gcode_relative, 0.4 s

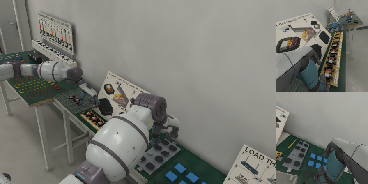R 787 -515 278, 0 1 -100, 100 0 0, 22, tips 24 29 133, 25 87 135, 8 55 93. L 730 170 54, -14 -17 -98, -76 65 0, 25, tips 24 -27 133, 25 -90 136, 9 -54 92. Base. Camera 302 -979 868, 51 71 -49, 83 -55 8

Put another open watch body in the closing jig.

T1 G91 G1 X0.0 Y0.0 Z0.0 A0.0 B0.0 C0.0 S22.0
T2 G91 G1 X-8.4 Y63.5 Z-0.5 A-0.4 B0.9 C-15.4 S25.1
